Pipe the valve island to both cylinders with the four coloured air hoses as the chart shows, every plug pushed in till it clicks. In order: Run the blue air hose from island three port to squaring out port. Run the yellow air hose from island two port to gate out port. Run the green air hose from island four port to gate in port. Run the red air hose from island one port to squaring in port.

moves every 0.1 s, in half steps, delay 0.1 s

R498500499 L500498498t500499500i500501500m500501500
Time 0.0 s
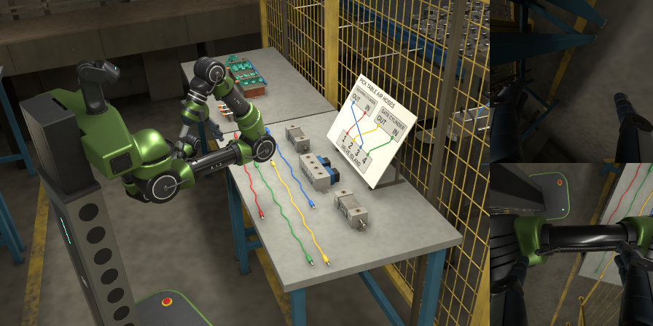C532 R448692587500600500579500562126t500425646i512574647m488574647e491714617 L414839763525588540427545448126t500575645i512426647m488426647e364795679

L495506505501502498500t500491500i500509500m500509500
L491520515503504497500t500488500i500512500m500512500
L472546511498506499500t500489500i500511500m500511500
L447574495484506502500t500489500i500511500m500511500
L428586477474506504500t500489500i500511500m500511500
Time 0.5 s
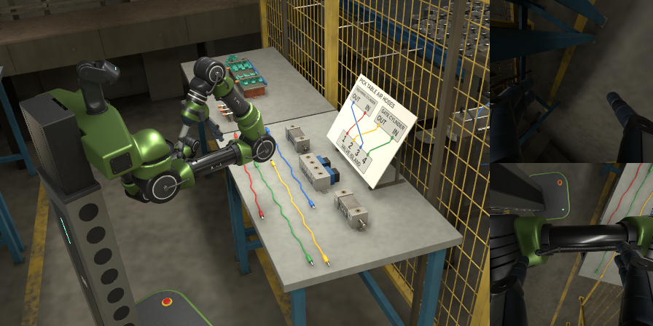C532 R448692587500600500579500562126t500425646i512574647m488574647e491714617 L413842765527587540427546450109t500564646i512438647m488438647e363795679

L426584467472506505500t500489500i500511500m500511500
L438566466477504506500t500489500i500511500m500511500
L453548469479502505500t500489500i500511500m500511500
L468530473484500504500t500489500i500511500m500511500
L479516481488500503500t500489500i500511500m500511500
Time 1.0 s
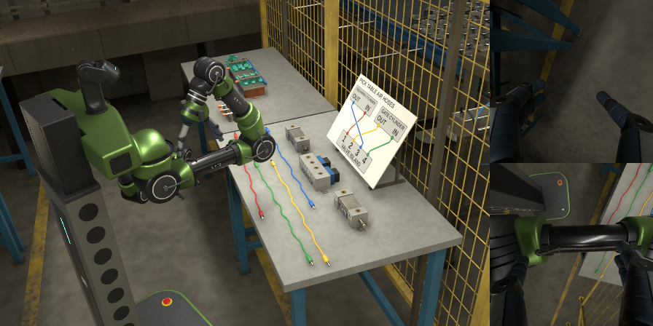C532 R448692587500600500579500562126t500425646i512574647m488574647e491714617 L399859759525594523423534445076t500547646i512454647m488454647e359796679

L489508488t500489500i500512500m500512500
L494502493t500488500i500512500m500512500
Lt500488500i500512500m500512500
Lt500497499i500501499m500501499
Lt500489497i500509498m500509498
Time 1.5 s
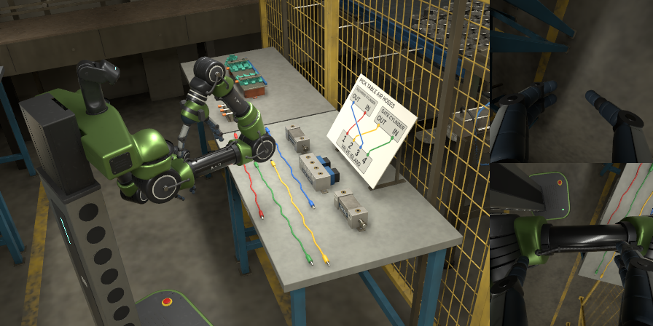C532 R448692587500600500579500562126t500425646i512574647m488574647e491714617 L396861756524595518423530444042t500530646i512471647m488471647e358796678

Lt500495500i500505500m500505500
Li500504500m500504500
Lt500500501
Lt500487495i500511497m500511497
Lt500499500i500500501m500500501
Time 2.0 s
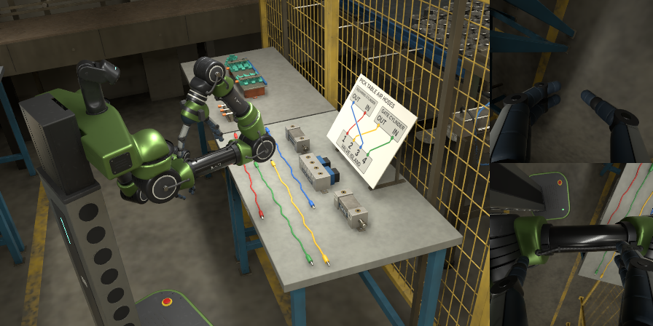C532 R448692587500600500579500562126t500425646i512574647m488574647e491714617 L396861756524595518423530444030t500523646i512477646m488477646e358796678

Lt500493498i500505499m500505499
L498496499t500506502i500497501m500497501
hold
hold
hold
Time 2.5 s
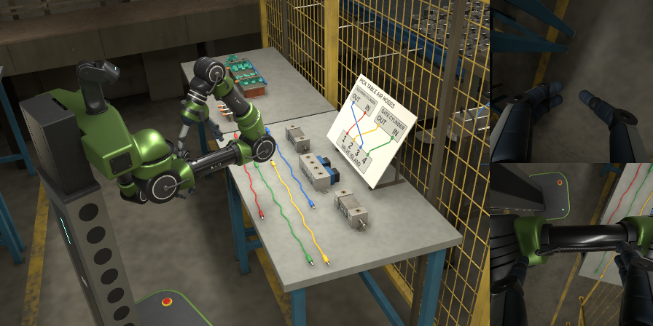C532 R448692587500600500579500562126t500425646i512574647m488574647e491714617 L396861756524595518423530444024t500521645i512480646m488480646e358796678

hold
R500498498
R500494498 L500496498
R499488496e500492500 L500490500e503488505
R499482496e500484500 L500480500e503478505
R497474497e500478500 L500472500e503468505
R498468499e500470500 L500464498e503464503
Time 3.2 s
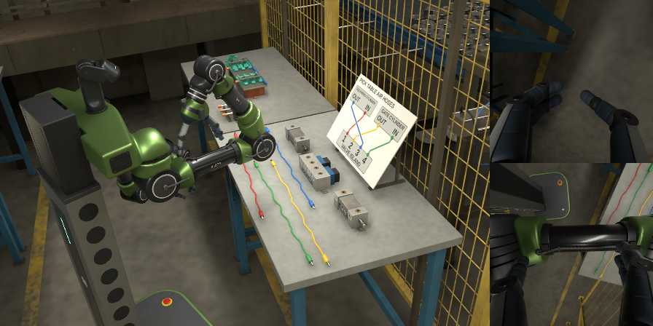C532 R448690587500600500579500562126t500425646i512574647m488574647e491712617 L396860756524595518423530444026t500522645i512479646m488479646e358794678

R498458499e500462500 L500458498e503458503
R500450498e500454500 L500450498e503452503
R500444498e500446500 L500442498e503448503
R499438496e500440500 L500436498e501446504
R497436497e500440500 L500436498e501446504
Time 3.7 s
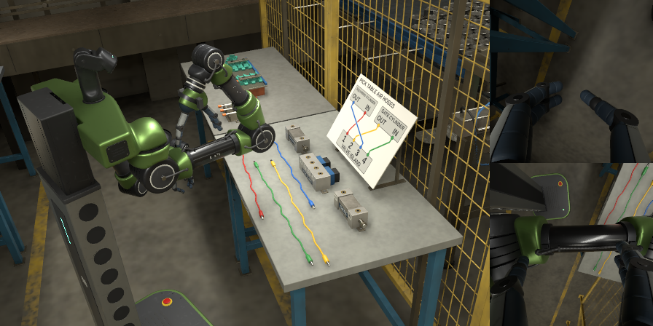C532 R448681587500600500579500562126t500425646i512574647m488574647e491703617 L396850756524595518423530444026t500522645i512479646m488479646e358785678

R497438497e500442500 L498438499e501446504
R498446499e500450500 L498444499e503446503
R500446498e500450500 L498444499e503446503
R500446498e500450500 L500446498e503446503
R500446498e500448500 L500444498e503446503
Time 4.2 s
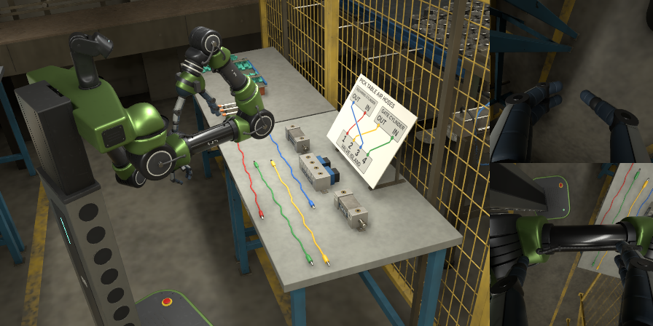C532 R448669587500600500579500562126t500425646i512574647m488574647e491690617 L396838756524595518423530444026t500522645i512479646m488479646e358774678

R498450499e500452500 L500448498e503446503
R498448499e500452500 L500448498e503446503
R498446499e500450500 L500446498e503446503
R499446496e500450500 L500446498e503446505
R499446496e500450500 L500444498e503446505
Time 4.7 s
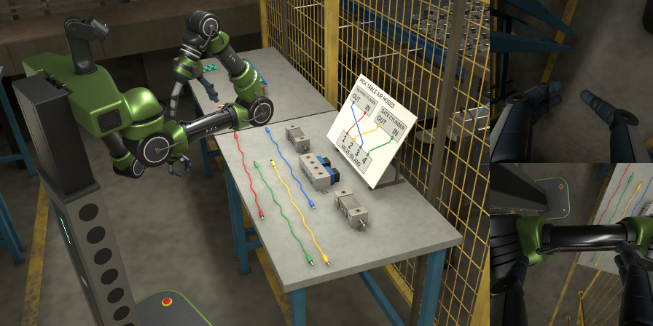C532 R448656587500600500579500562126t500425646i512574647m488574647e491678617 L396825756524595518423530444026t500522645i512479646m488479646e358762678

R499448496e500452500 L500446498e503446505
R498446499e500450500 L500444500500500500500e503446505
R498448499e500450500 L498446500e503446505
R498448499e500452500 L498448499e503446503
R499446496e500450500 L498446499e501446504
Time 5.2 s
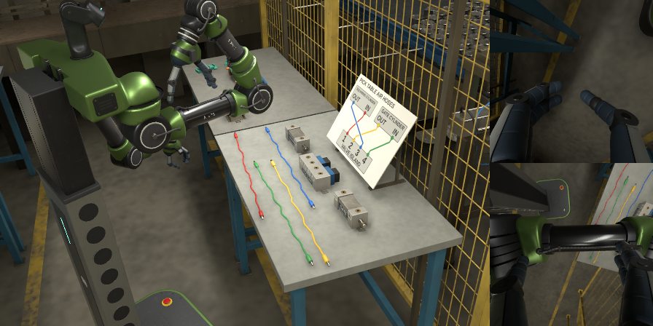C532 R448645587500600500579500562126t500425646i512574647m488574647e491666617 L396815756524596518423530444026t500522645i512479646m488479646e358750678

R499446496e500450500 L500446498e503446503
R499444496e500448500 L500444498e503446503
R498448499e498452500 L500446498e503446503
R498446499e498450500 L500444498e503446503
R498450499e498452500 L500448498e503446503
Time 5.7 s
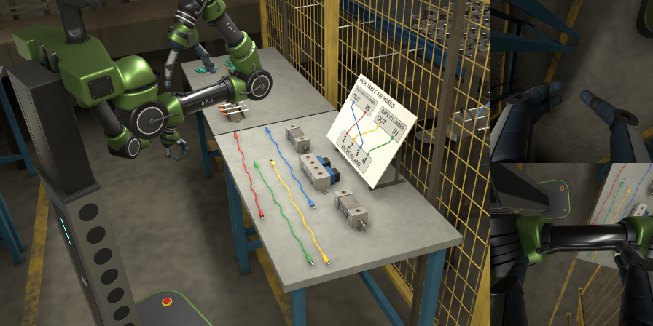C532 R448634587500600500579500562126t500425646i512574647m488574647e491655617 L396803756524596518423530444026t500522645i512479646m488479646e358738678

R497446497e500450500 L500446498e503446503
R499446496e500450500 L498446499e503446503
R499446496e500450500 L498444499e501446504
R500446498e500452500 L498446499e501446504
R498448499e500452500 L500446498e503446503
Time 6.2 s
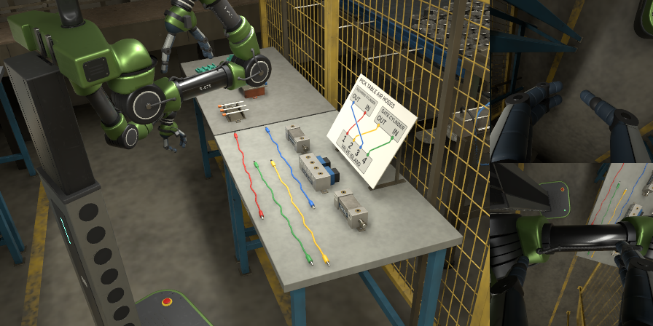C532 R448621587500600500579500562126t500425646i512574647m488574647e491643617 L396790756524596518423530444026t500522645i512479646m488479646e358727678

R498446499e500450500 L500446498e503446503
R497446497e500450500 L500444498e503446503
R497446497e500450500 L500444498e503446503
R499448496e500452500 L500448498e503446503
R499446496e500450500 L500446498e503446503
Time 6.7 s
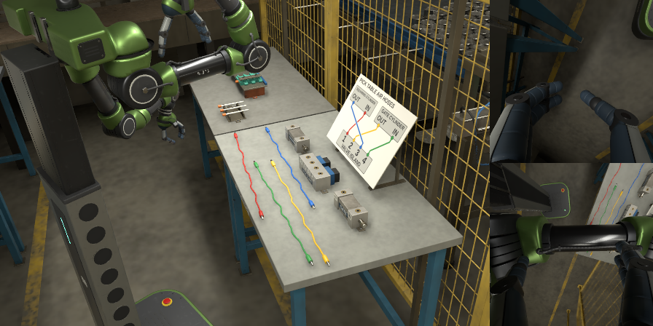C532 R448609587500600500579500562126t500425646i512574647m488574647e491631617 L396779756524596518423530444026t500522645i512479646m488479646e358715678

R499446496e500450500 L498446499e503446503
R497446497e500450500 L498444499e503446503
R498450499e498454500 L498448499e503446503
R498456499e498460500 L500454498e503446503
R498464499e498468500 L500462498e503450505
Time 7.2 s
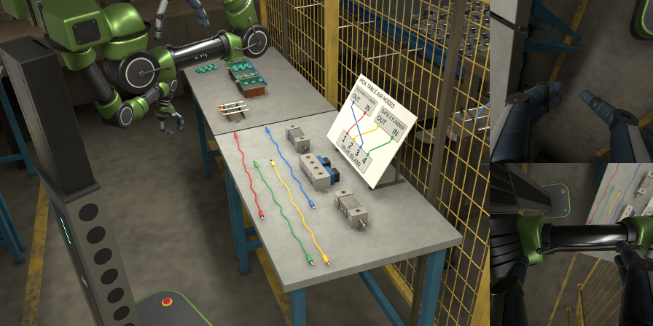C532 R448598587500600500579500562126t500425646i512574647m488574647e491620617 L396767756524596518423530444026t500522645i512479646m488479646e358704678

R499472496e500476500 L500470498e503462505
R499480496 L500478498e503476503
R499488496 Le503488503
hold
hold
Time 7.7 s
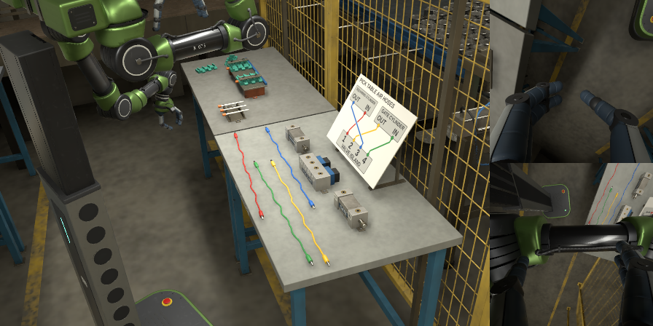C532 R448592587500600500579500562126t500425646i512574647m488574647e491614617 L396761756524596518423530444026t500522645i512479646m488479646e358696678

hold
R502494501494500508500t500505500i500495500m500495500
R510492508487500516500t500512500i500488500m500488500
R523490517477500531500i500489500m500489500
R533490525467500541500t500511499i500490499m500490499
R544494534456500556500t500511499i500490499m500490499
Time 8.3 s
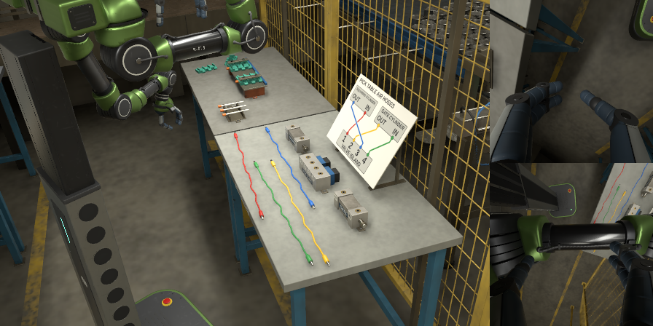C532 R449591588491599493578511561111t500435646i512563647m488563647e490619618 L396761756524596518423530444026t500522645i512479646m488479646e358696678

R550498541450500564500t500511500i500489500m500489500
R554508544446500571500t500512500i500488500m500488500
R554514544444500572500t500513500i500487500m500487500
R552522543444500572500t500512500i500488500m500488500
R550526543444500572500t500512500i500488500m500488500
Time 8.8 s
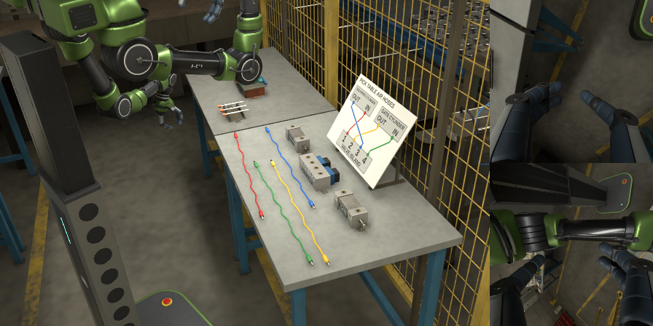C532 R460591597448575459559567546077t500452645i512547647m488547647e483644615 L397761756524596518423530444026t500522645i512479646m488479646e358696678

R551530545444500572500t500512500i500488500m500488500
R551534545444500572500t500512500i500488500m500488500
R553540546444500572500t500512500i500488500m500488500
R555544548444500572500t500505500i500496500m500496500
R558548549444500572500t500509498i500493499m500493499
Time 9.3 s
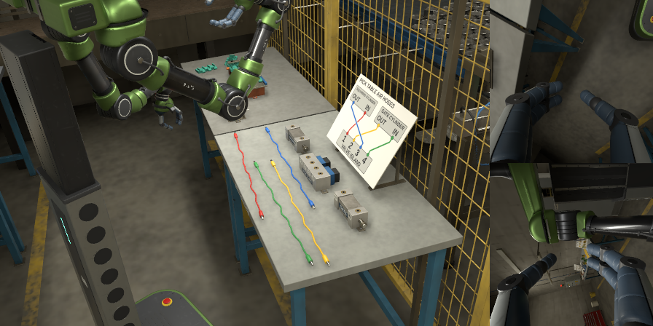C532 R469595606423521440516598513045t500469646i512531647m488531647e469669607 L396761756524596518423530444026t500522645i512479646m488479646e358696678

R558552551444500572500t500503500i500497500m500497500
R559560553444500572500t500503500i500495500m500495500
R562566557442500572500t500507499i500494499m500494499
R566574558442500572500t500519493i500485496m500485496
R568580557442500574500t500503499i500497499m500497499
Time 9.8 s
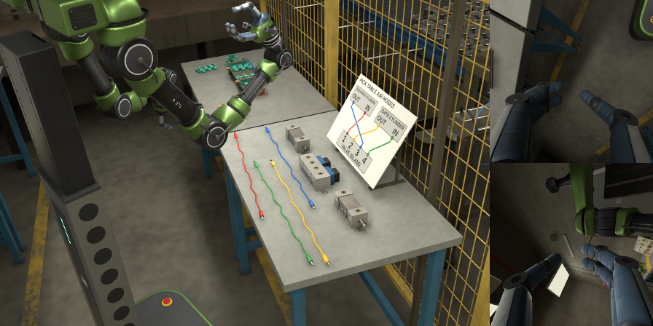C532 R483605618431452446463588470029t500477645i512523646m488523646e451687594 L396761756524596518423530444026t500522645i512479646m488479646e358696678

R568590557444502574500t500494502i500503501m500503501
R568598557444502574500t500489504
R568606557444500572500
R568612555444500572500i500502501m500502501
R564618550445500569500
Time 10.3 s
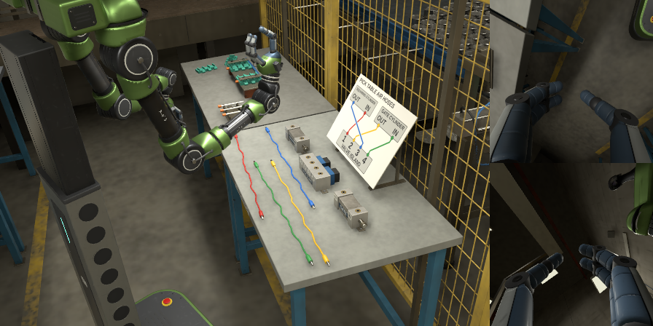C532 R499623632472407478426536443024t500479645i512520646m488520646e433697580 L396761756524596518423530444026t500522645i512479646m488479646e358696678

R559622547447500567500
R556626542450500564500
R551628537450500564500
R543632532452500564500
R538634528452500564500
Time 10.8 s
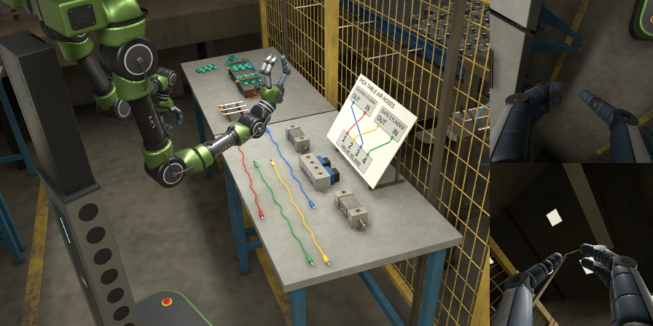C532 R516653645527406521426466442027t500478645i512522647m488522647e419700570 L396761756524596518423530444026t500522645i512479646m488479646e358696678

R531638523452500562500
R525638518452500562500
R517642512452500562500
R510642506452500564500
R497642503450500564500
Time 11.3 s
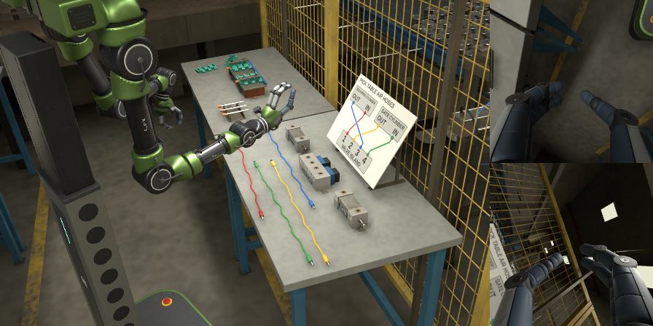C532 R523681651561437548450423461027t500478645i512522647m488522647e412701564 L396761756524596518423530444026t500522645i512479646m488479646e358696679

R484642502450500564500
R469638500450500564500
R456636499450500564500
R441630496450500564500
R430624493448500565500
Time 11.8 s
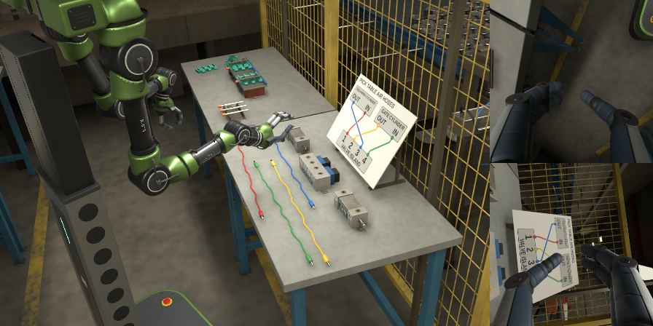C532 R520717652579498562498400499027t500478645i512522647m488522647e410701562 L396761756524596518423530444026t500522645i512479646m488479646e358696679

R420616485449500567500
R412610479449500567500
R404602471449500567500
R400594465449500567500
R405580460452500562500
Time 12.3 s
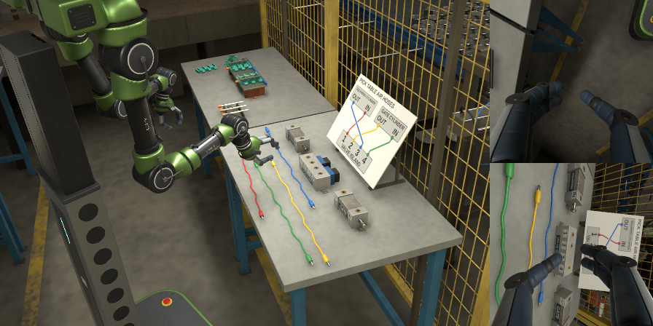C532 R502745649565557551545417535027t500478645i512522647m488522647e413701565 L396761756524596518423530444026t500522645i512479646m488479646e358696679

R416566459456500556500
R433548463464498546500
R451534469474500535500
R469522477483500523500
R482512484489500515500
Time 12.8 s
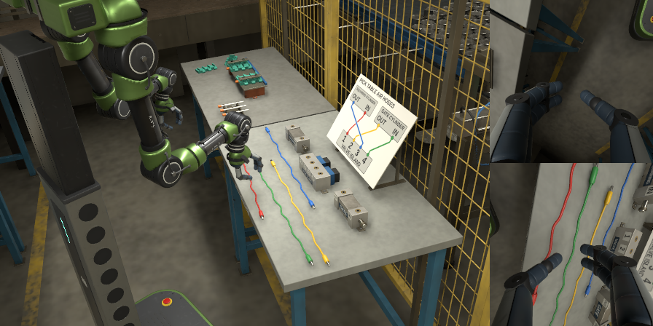C532 R484759641536589528570454555027t500478645i512522647m488522647e418700570 L396761756524596518423530444026t500522645i512479646m488479646e358696678

R489506490
R495502495
hold
hold
hold
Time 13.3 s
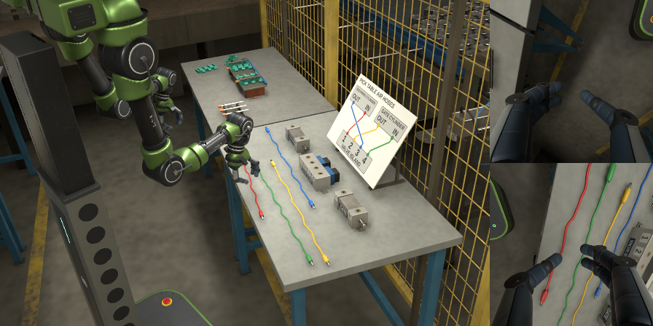C532 R482761639530592524573462557027t500478645i512522647m488522647e419700572 L396761756524596518423530444026t500522645i512479646m488479646e358696678

hold
hold
R499498496
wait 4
B506500493
B516501482
B527502469
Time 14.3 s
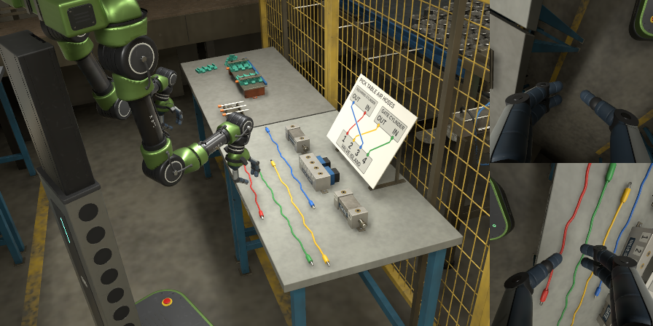C532 R482761638530592524573462557027t500478645i512522647m488522647e420700572 L397761756524596518423530444026t500522645i512479646m488479646e359696679

B536502458
B544501449
B550501443
B552501440
B552501440
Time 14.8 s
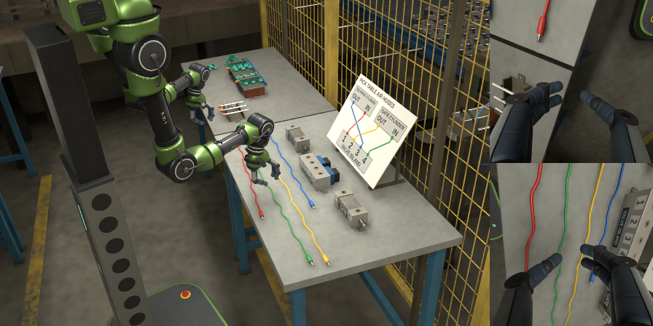C532 R500761632533592519580462546027t500478645i512522647m488522647e431700575 L432761761526595514416530455026t500522645i512479646m488479646e388696691

B549501443
R495498495500500500500 B544501448
B537501457
B528501468
R495496497 B517501480
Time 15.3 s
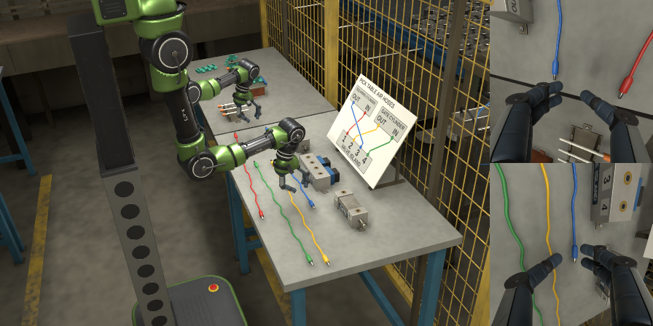C532 R526761618536593512588462529027t500478645i512522647m488522647e445700577 L486761758528596508408529474026t500522645i512479646m488479646e426696698

hold
hold
hold
hold
hold
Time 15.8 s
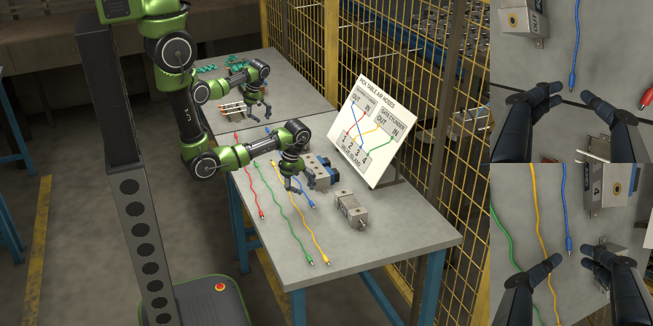C532 R531761614537592510589462524027t500478645i512522647m488522647e447700577 L498761756529596507407530478026t500522645i512479646m488479646e432696699

hold
L502500500
hold
hold
hold
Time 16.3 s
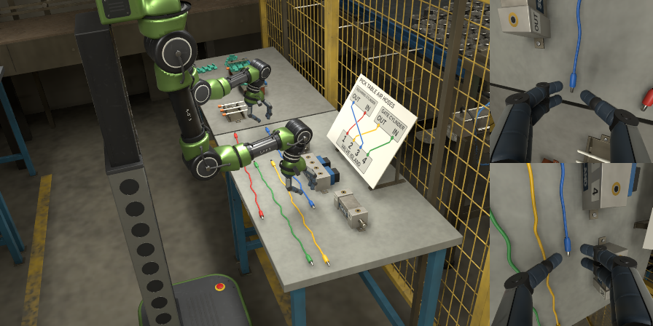C532 R531761614537593510589462524027t500478645i512522647m488522647e448700577 L498761756529596507407529478026t500522645i512479646m488479646e433696699

hold
hold
R502502500500502502500 L504502499501502504500
R504508501 L510506499500502508500
R507520502500504508500 L515518500500504516500
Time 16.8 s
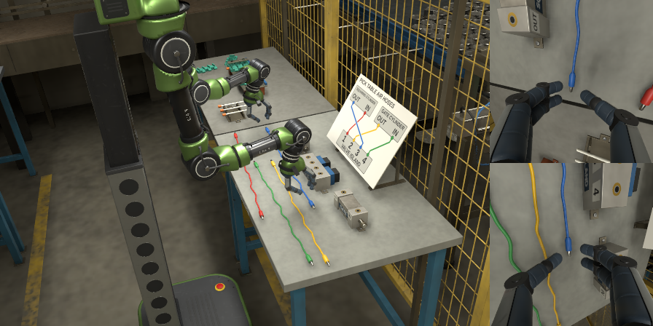C532 R531761614537593510589462524027t500478645i512522647m488522647e448700577 L498761756528596507407529478026t500522645i512479646m488479646e433696699

R509530502497504513500 L517528502498502523500
R509532502498504515500 L515532502494500524500
R506528500497502513500 L513526503493498522500
R504518501498502509500 L506516500494498518500
R500510500497500505500 L502506500495498514500
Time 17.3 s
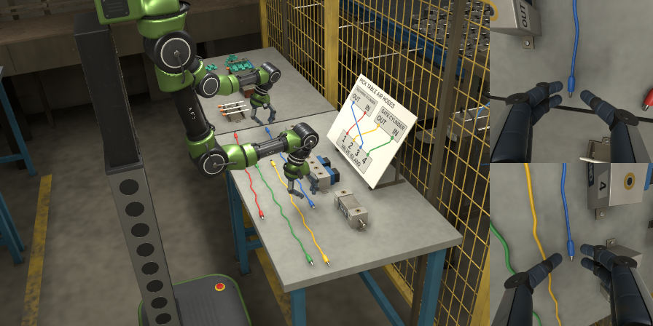C532 R533766615530595508592469522027t500478645i512522647m488522647e454699580 L501767756515599505404516479026t500522645i512479646m488479646e444691706

R498506499499500502500 L497504497
R498504499499500502500 L498502499
R498504499 L500502498499498502500
L502500500
hold
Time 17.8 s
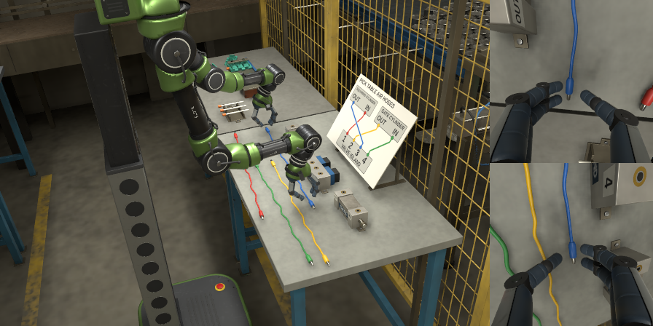C532 R533769615526596506594473522027t500478645i512522647m488522647e457699581 L501769756507600502403508477026t500522645i512479646m488479646e448688709

hold
hold
hold
hold
hold
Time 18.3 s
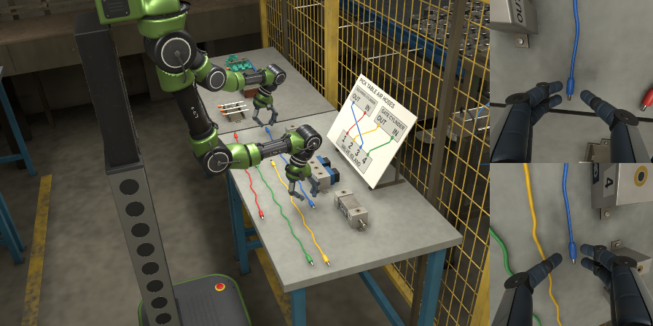C532 R533769615526596506594473522027t500478645i512522647m488522647e457699581 L502769756507600501403507477026t500522645i512479646m488479646e449687709

R510512499498500509500 L501512498
R521524501497500519500 L505524497500502500500
R523534502495500528500 L505534497
R515534500493500531500 L504536499
R506528500495500522500 L500530500
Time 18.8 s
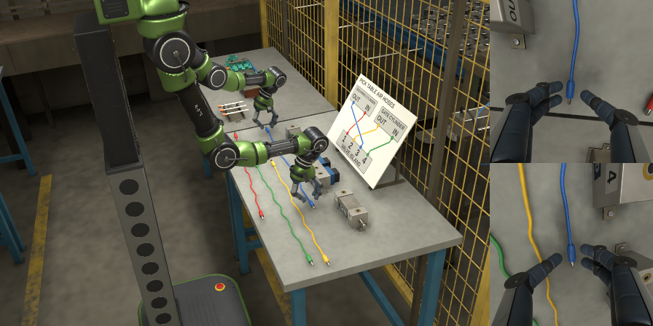C532 R535773615517598504596482523027t500478645i512522647m488522647e465697584 L502773756506600501403507477026t500522645i512479646m488479646e451686711

R500518498497500513500t500504500i500496500m500496500 L498520499t500497500i500503500m500503500
R496512499i500495500m500495500 L498510499t500496500i500504500m500504500
R495510497t500505500i500495500m500495500 L495508497
R498510499500500500500t500504500i500495500m500495500 L497508497t500496500i500504500m500504500
Rt500504501i500495500m500495500 L500510498t500497501i500504501m500504501
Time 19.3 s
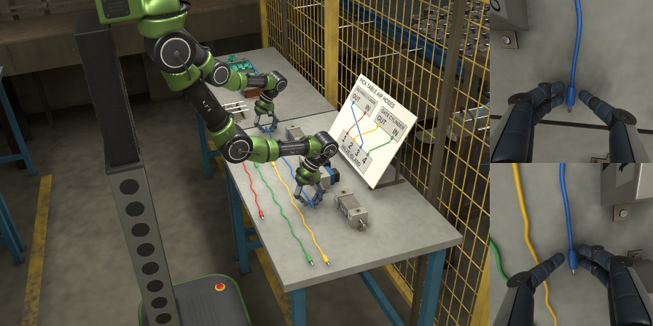C532 R536777615506600502597494523019t500481645i512517647m488517647e473693587 L502777756506600501403506478020t500519645i512482646m488482646e453684712

R504510499t500503501i500495500m500495500 Lt500497501i500504501m500504501
Rt500504501i500495500m500494500 Li500505500m500505500
R504512501t500504500i500494500m500494500 L504510499t500497501i500506500m500506500
Rt500501500i500499500m500498500 Lt500499501i500506500m500506500
Rt500512494i500490495m500490495 Lt500495498i500504498m500505498
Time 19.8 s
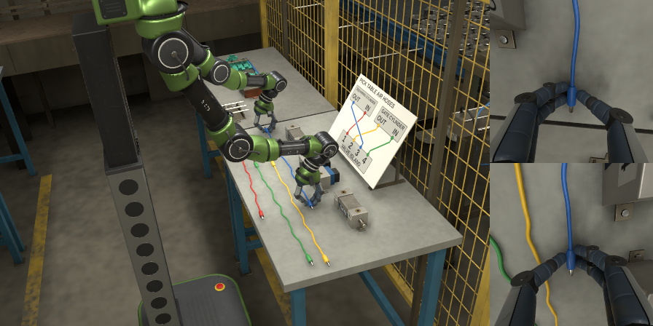C532 R535777615505600502597495523010t500484646i512512647m488512648e475692588 L502777756506600501403506477011t500516645i512488647m488487647e455682713

Rt500524487i500481490m500481490 Lt500482491i500513493m500513493
Rt500532481i500475486m500474485 Lt500471484i500521488m500521488
Lt500469482i500524486m500525486
Lt500471483
R500506498m500475487 L500504498i500524487
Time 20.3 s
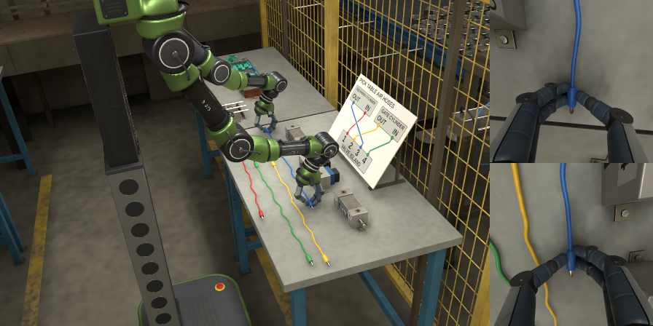C532 R536778615506600501597494523006t500487643i512510646m488511646e475693588 L502778756506600501403506478007t500513643i512490646m488489646e455683713

R496496499503502495500 L497494497499496496500
R489482499510506491500 L495480495496492491500
R483462498520514482500 L490462494491484482500
R477446498531522476500 L483446492486476470500
R473440499535526477500 L479442489484468461500
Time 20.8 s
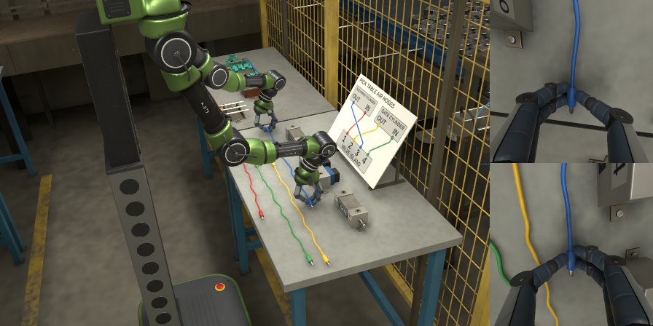C532 R536776616509600504597491521006t500487643i512510646m488511646e468696585 L503776756509600500404509475006t500513643i512490646m488489646e449687711

R476444502539528482500 L481442488480466455500
R481450505539528482500 L487450491480464453500
R485458508540528480500 L496458491478464454500
R488464511542530477500 L498464490478462454500
R489466513541530475500 L498466490478462454500
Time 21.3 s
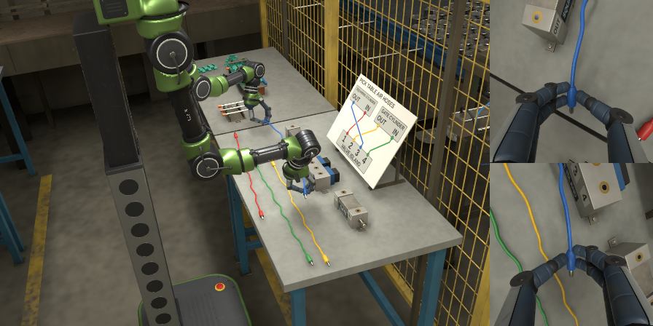C532 R531764617527592527596473496006t500487643i512510646m488511646e449700576 L500764754539592494419531450006t500513643i512490646m488489646e433695704

R489470513541532475500 L497470488480462453500
R489472515541530473500 L499472486480464453500
R490476519543530475500 L502476483480464453500
R493480520543530473500 L504480484480464453500
R495482522543532475500 L508484483478464454500
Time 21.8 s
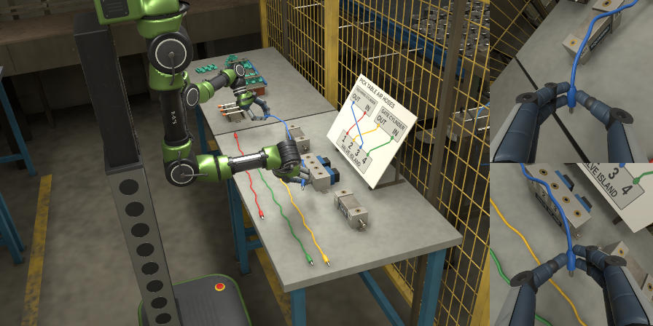C532 R530757621551574544585462465006t500487643i512510646m488511646e431700571 L501757752569572496450544425006t500513643i512490646m488489646e421699696

R498484525541532475500 L510486481478464454500
R499486527541530475500 L513486478480462453500
R499490529543530473500 L514488476480462453500
R500492533543530473500 L517490477480462453500
R501494535543530473500 L519492477480464453500
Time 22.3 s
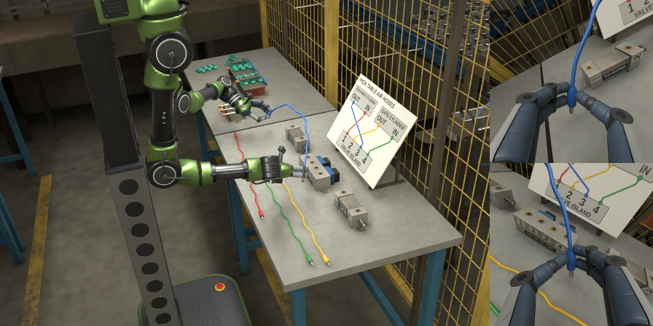C532 R530753627574548548566464435006t500487643i512510646m488511646e419698568 L504753749589544509489541410006t500513643i512490646m488489646e414701686

R503494538541530475500 L523496476480464455500
R505498538539530476500 L524498473480464455500
R507502537536526479500 L525500475481468459500
R509504535532524480500 L525500475484470463500
R511504534529522482500 L525502477485474467500
